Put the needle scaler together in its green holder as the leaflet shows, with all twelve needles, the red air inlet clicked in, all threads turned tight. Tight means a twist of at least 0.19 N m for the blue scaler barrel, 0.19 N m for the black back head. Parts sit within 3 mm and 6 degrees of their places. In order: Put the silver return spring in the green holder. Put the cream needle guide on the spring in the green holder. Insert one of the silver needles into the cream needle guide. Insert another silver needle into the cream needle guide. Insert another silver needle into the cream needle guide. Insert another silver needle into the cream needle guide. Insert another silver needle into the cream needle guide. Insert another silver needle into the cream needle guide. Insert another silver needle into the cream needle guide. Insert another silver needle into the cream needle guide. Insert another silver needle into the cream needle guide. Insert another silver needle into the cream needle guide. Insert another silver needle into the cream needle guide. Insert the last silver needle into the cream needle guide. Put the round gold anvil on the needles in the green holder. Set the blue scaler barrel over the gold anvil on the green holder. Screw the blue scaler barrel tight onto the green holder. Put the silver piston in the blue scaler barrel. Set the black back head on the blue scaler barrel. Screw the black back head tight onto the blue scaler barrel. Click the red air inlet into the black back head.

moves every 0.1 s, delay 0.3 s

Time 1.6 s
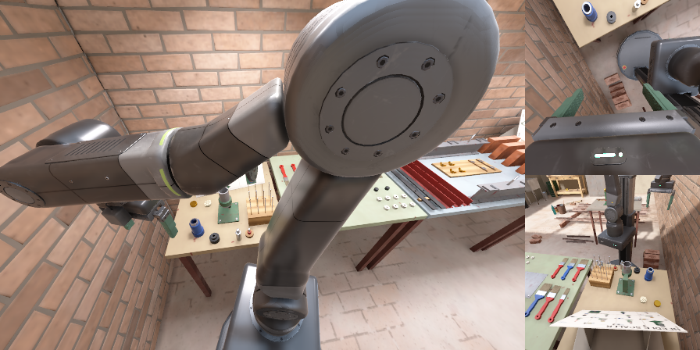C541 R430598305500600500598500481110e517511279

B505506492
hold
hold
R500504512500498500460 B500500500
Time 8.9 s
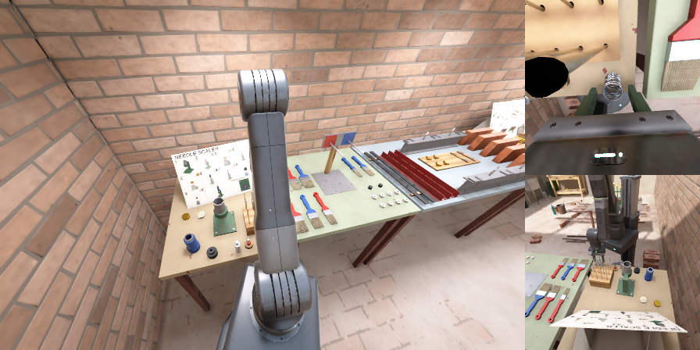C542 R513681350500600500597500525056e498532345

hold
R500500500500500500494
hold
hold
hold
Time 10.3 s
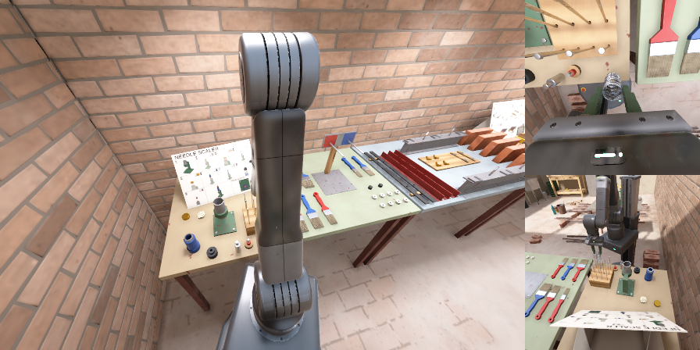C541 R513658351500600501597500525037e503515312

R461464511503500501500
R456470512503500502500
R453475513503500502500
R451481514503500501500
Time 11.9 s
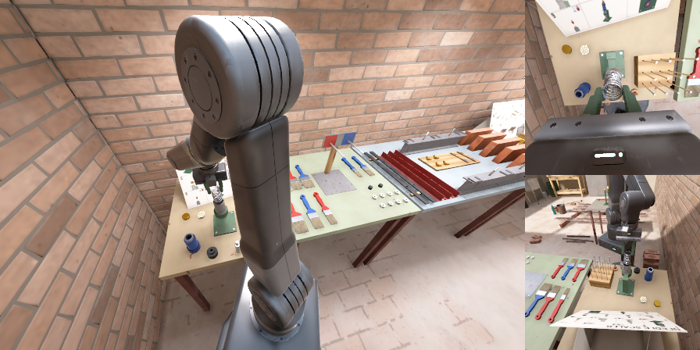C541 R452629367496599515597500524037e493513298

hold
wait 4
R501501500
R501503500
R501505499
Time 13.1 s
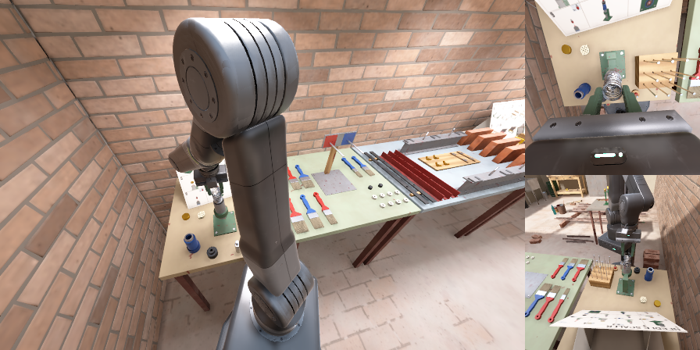C541 R452631367496599514597501524037e492513299

R501501499499500499500
R500502500497500499500
R500503502495500499500
R500504503495500499500
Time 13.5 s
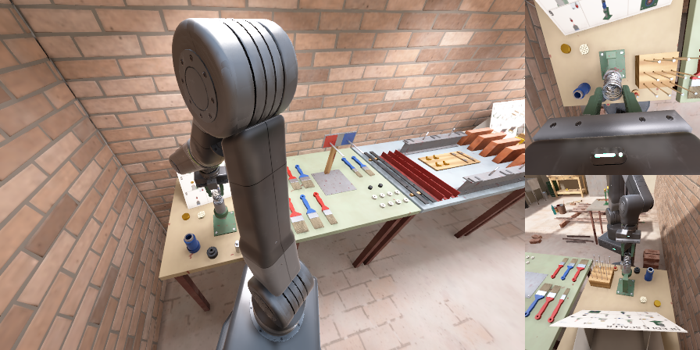C541 R452632367496599514597501524037e491514299

R500504502495500499500
R500503502495500499500
R500503502496500499500
R501504502497500499500
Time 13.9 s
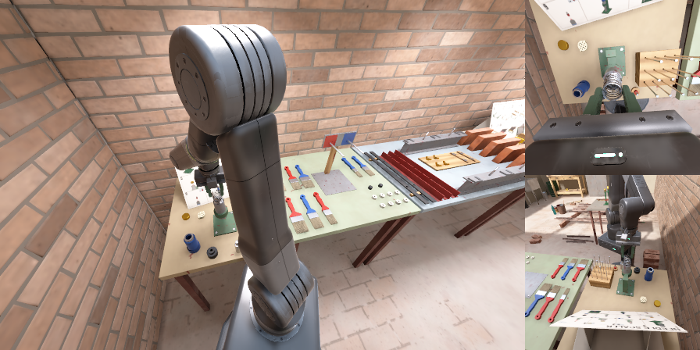C541 R451634368498600508597500524037e489515302

R501505501497500500500
R501505501498500500500
R501505500499500499500
R501505500
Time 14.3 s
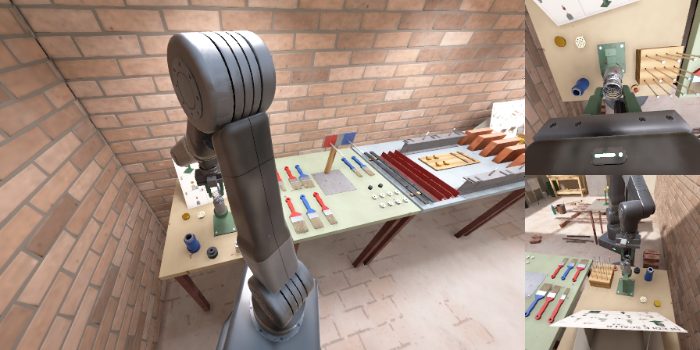C541 R451635369499600501597500524037e486516306

R500505500
R501505499
R501505499
hold
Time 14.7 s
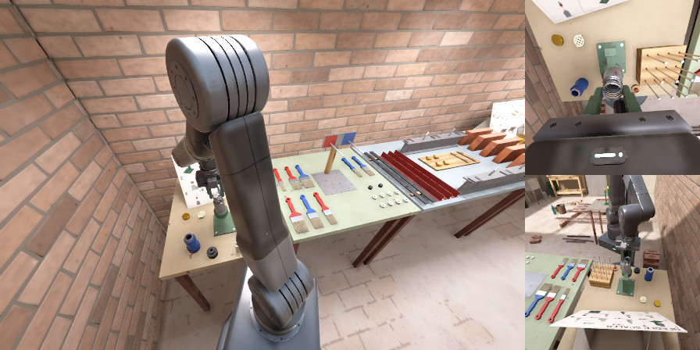C541 R451638369500600500597500524037e484517309

hold
hold
R501506500
R501511500
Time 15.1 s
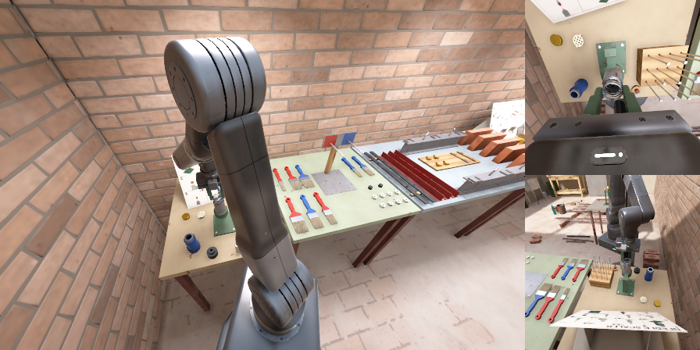C541 R451640369500600500597500524037e483518310

R501512499
R501510499500500501512
R501506500
R501501500500500500500
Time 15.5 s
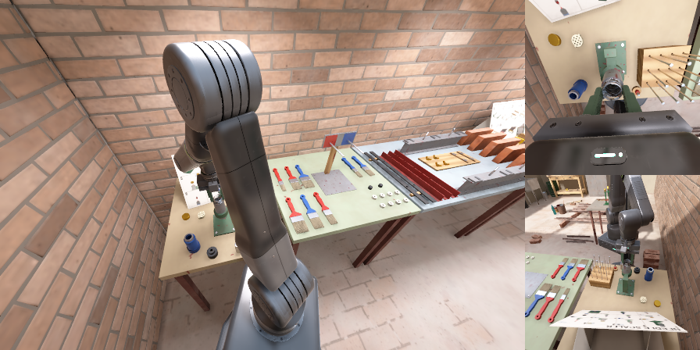C541 R451643369500600500597500524037e482518311

hold
hold
hold
hold
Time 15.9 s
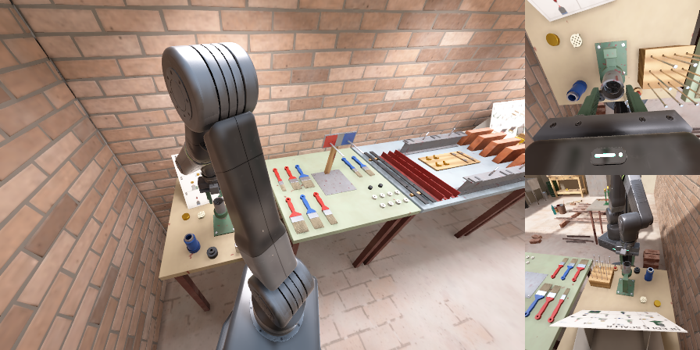C541 R451645369500600499597500524049e481519313

hold
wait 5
R499489501500502500516
R495480503500504500500
R485480507500506500500
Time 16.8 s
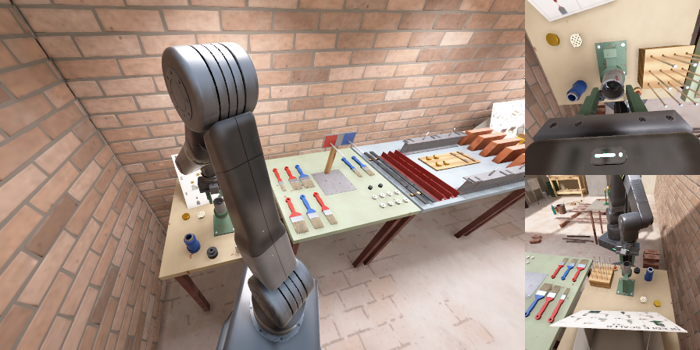C541 R451645369500600500597500524049e481519313

R474488512500508500500
R465502518500510500500
R461514521500512500500
R462525520500513500500
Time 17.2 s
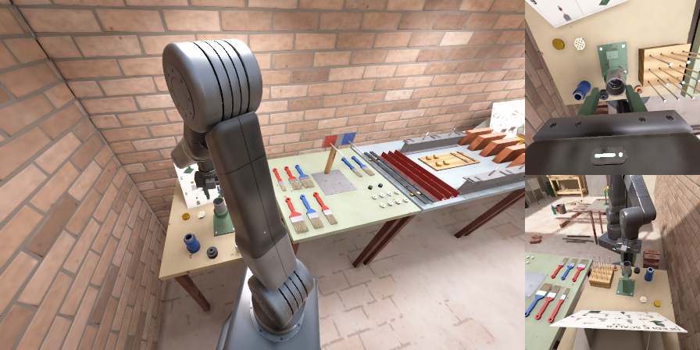C541 R448639371500600500598500519052e482518311

R466533517501513500500
R472539514501513501500
R477544512501513501500
R483547509500513500500
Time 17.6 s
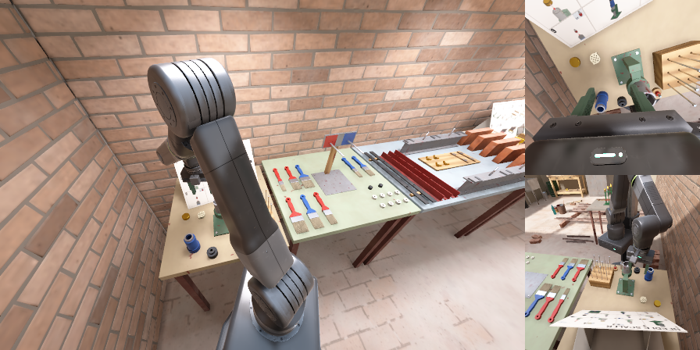C542 R432644379500600499600500502065e470526320

R487549506500512500500
R491549504501511501500
R495546502501509501500
R498534501500505501500
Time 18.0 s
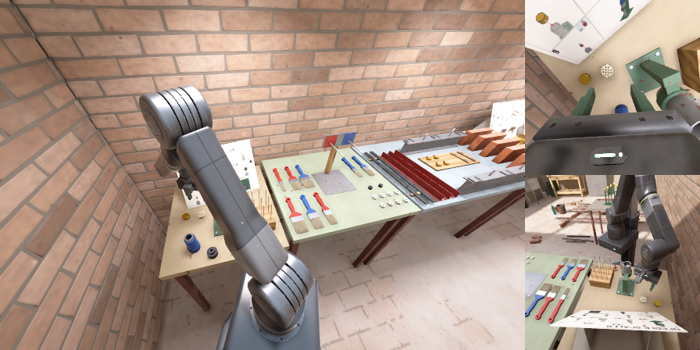C542 R421663384501600499598499482065e456538330

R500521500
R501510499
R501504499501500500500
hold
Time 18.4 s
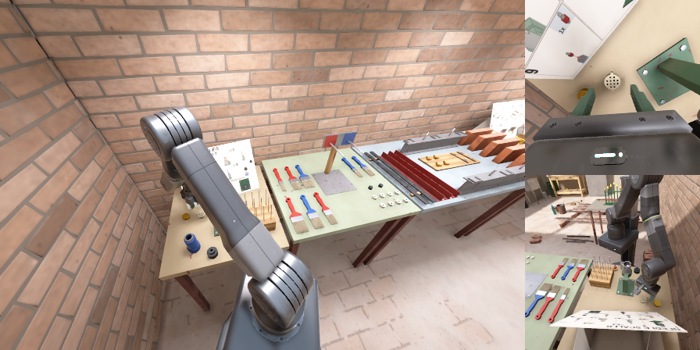C542 R418683386500600499595500469065e447551338

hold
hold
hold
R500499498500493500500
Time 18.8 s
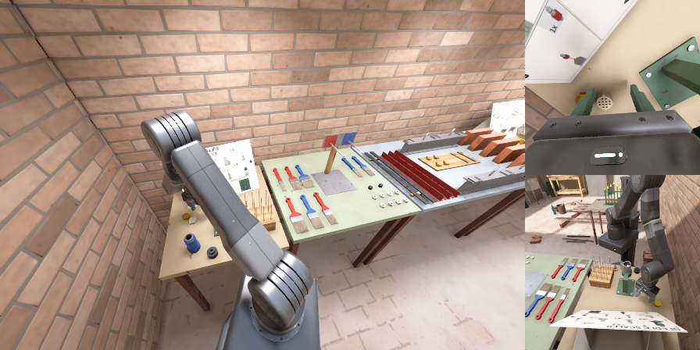C542 R418686386500600500595500469065e446552339

R498499497500485500500
R498499496500482500500
R498499496500482500500
R498499497500482500500
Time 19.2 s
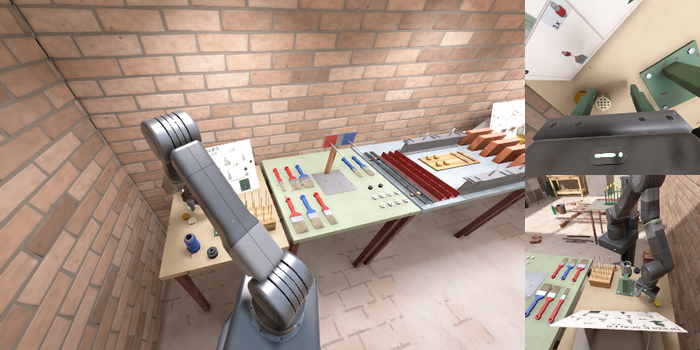C542 R418686386500600500597500476065e446552339

R498499497500483500500
R498500496500483500500
R498500496500483500500
R498499497500483500500
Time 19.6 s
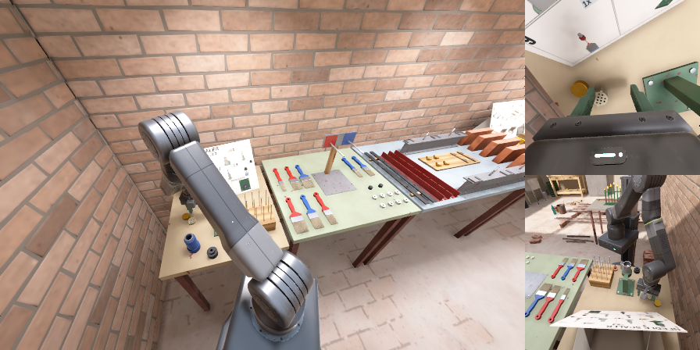C542 R416686385500600500600500503065e445552338

R498499497500482500500
R498499497500482501500
R498499496500483501500
R498499496500483500500
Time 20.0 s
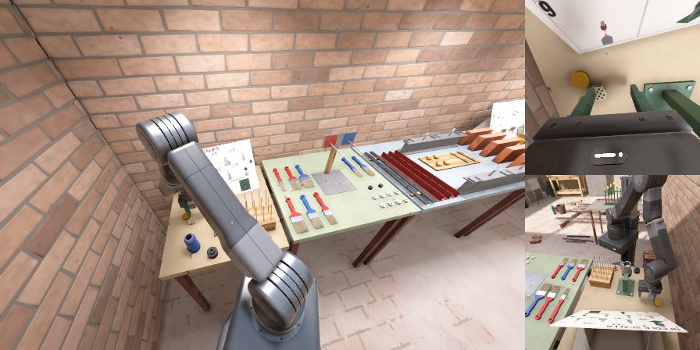C542 R415686383500600500596500529065e444552337

R498499496500483500500
R498499497500483500500
R498499497500482500500
R497500497500482500500
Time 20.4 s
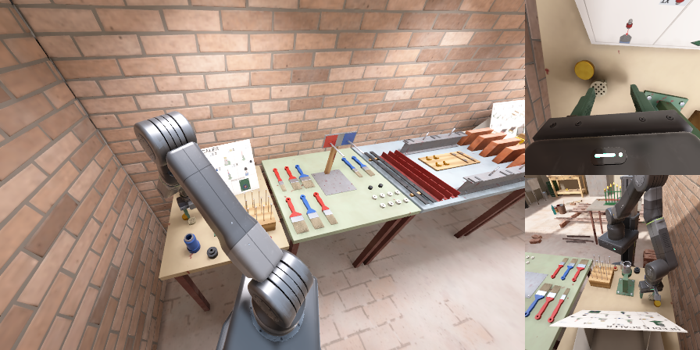C542 R414686382500600500584500554065e444552336

R498500496500483500500
R498499496500483500500
R498499497500483500500
R498499497500483500500
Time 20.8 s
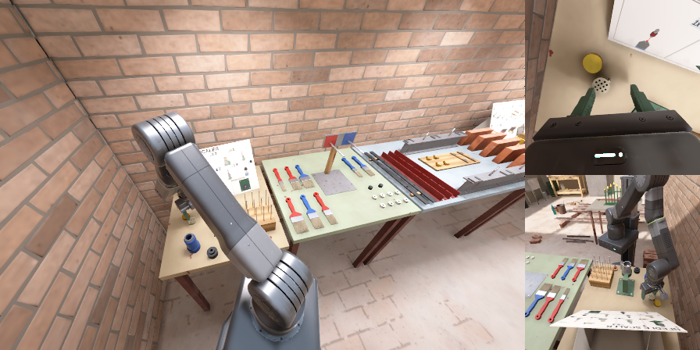C542 R413686381500600500567500574065e443552335

R498499497500483500500
R497499496500486500500
R497499495500491500500
R498499496500495500500
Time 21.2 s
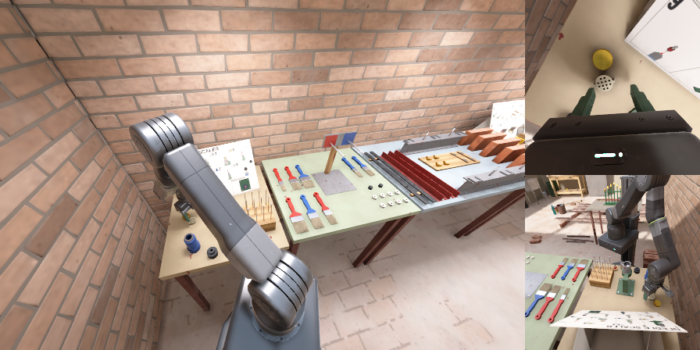C542 R411686380500600500545500589065e443552334

hold
hold
hold
R497508496500499501500
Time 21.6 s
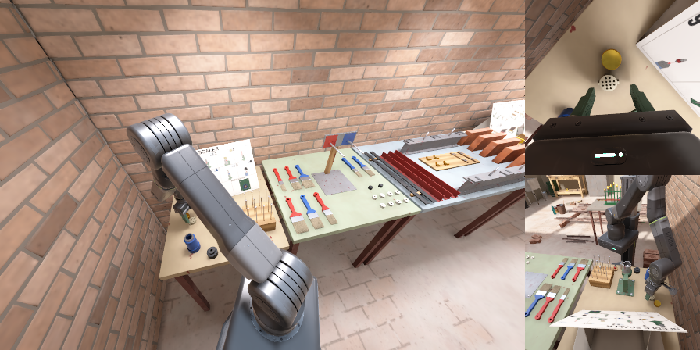C542 R410686378500600500534500594065e442552333

R494517493500498501500
R495519494500498500500
R498515497
R500508499
hold
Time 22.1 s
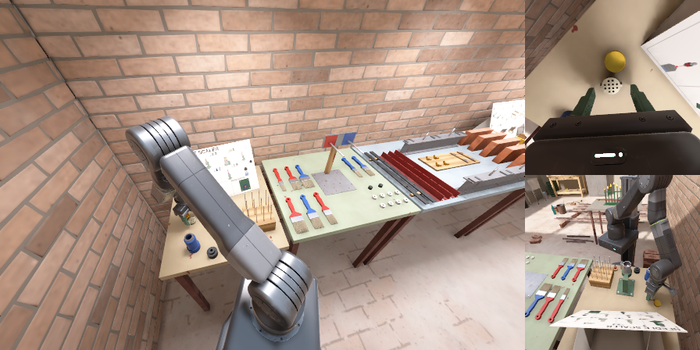C542 R409690377500600500532500595065e440555334

hold
R501499499500500500460
R501499499500500500460
R500499499500500500460
R500499499500500500460
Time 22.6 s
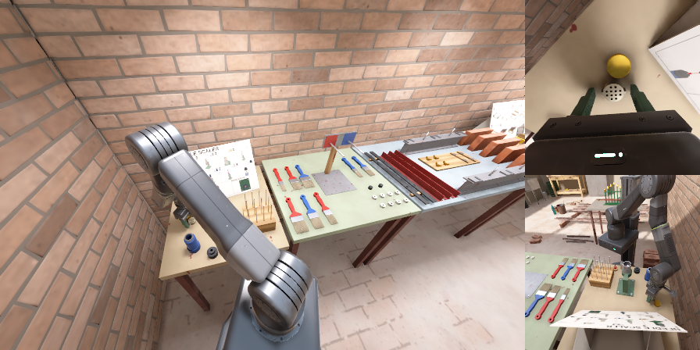C542 R408694376500600500531500595065e438558335

R501500499500500500490
R501500500500500500490
R501499500500500500490
hold
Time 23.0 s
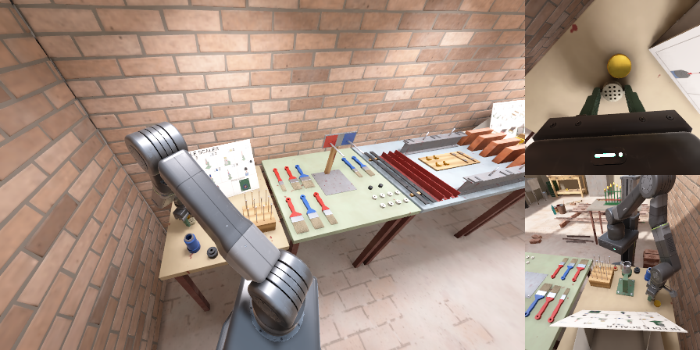C542 R408694376500600500531500595044e438558334

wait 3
R501486499500502500500
R501471499500504500500
R504461499501510500500
R508459498500515500500
R513458497500517500500
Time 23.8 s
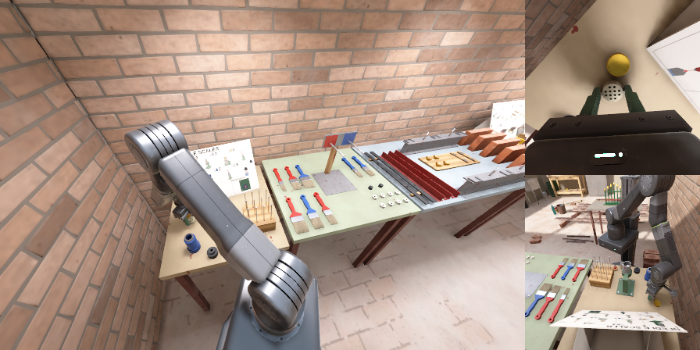C542 R408690376500600500533500594044e439556334

R516459497500518500500
R519461497500518500500
R522463496500517500500
R524464496499517500500
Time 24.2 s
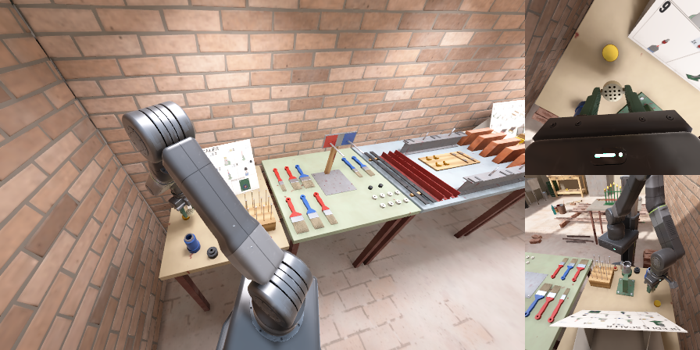C542 R412672375500600500553500585044e447544328

R525465496499517500500
R528467495500518499500
R530468494500518499500
R531470494500517500500
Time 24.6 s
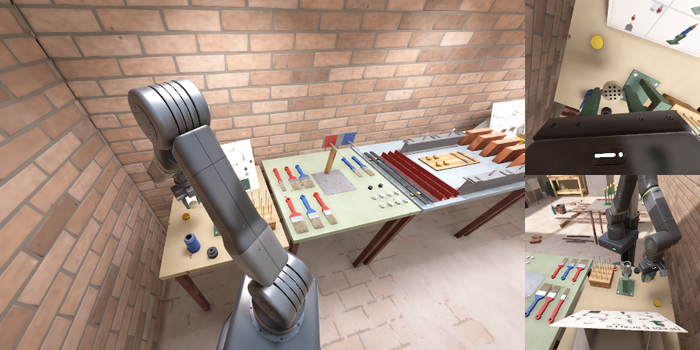C541 R421656374499600499574501567044e459532323

R533473494500517500500
R536477494500517500500
R537482494500516499500
R532493495500511499500
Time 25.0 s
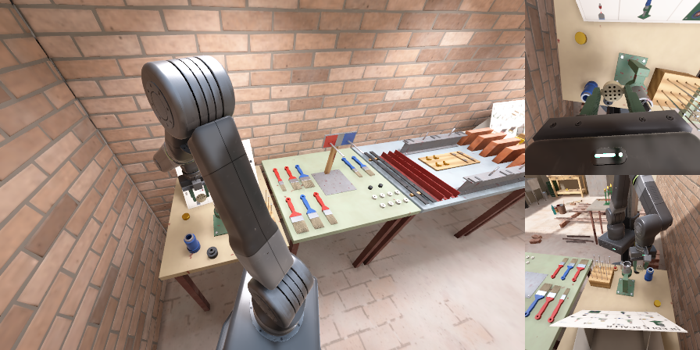C541 R434643372499600500589501545044e472523316

R524504496500506500500
R515511497
R507513498
R502510499
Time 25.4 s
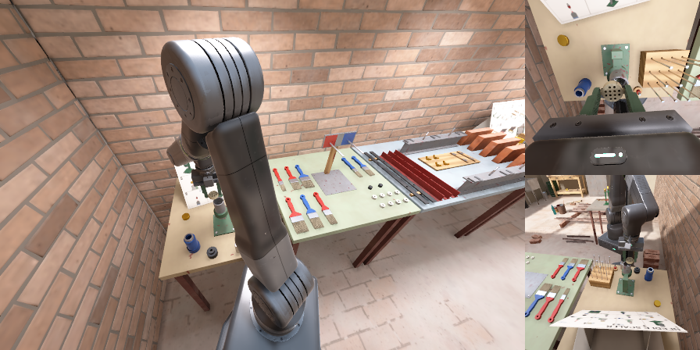C541 R448637370500600500596500527044e483518310

R501505499
hold
R501500500
hold
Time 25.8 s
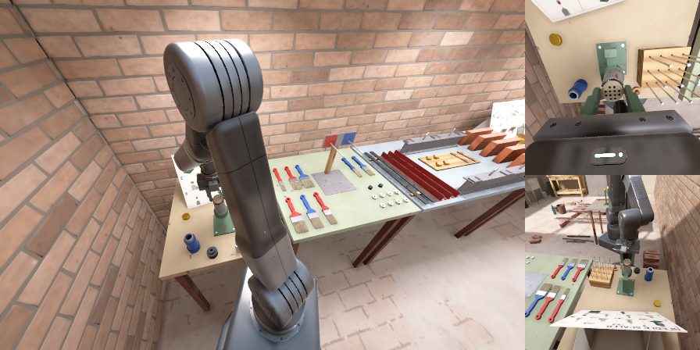C542 R451642369500600500597500525044e483518311

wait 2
R501500499
R501502499
R501504499
R501505499
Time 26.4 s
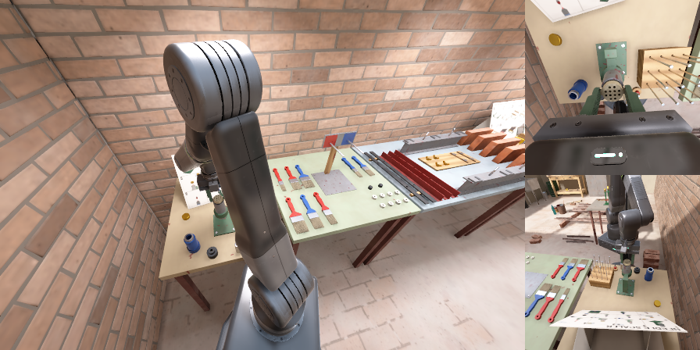C541 R451642369500600500597501526044e482518311

R501505500
R501504500
hold
hold
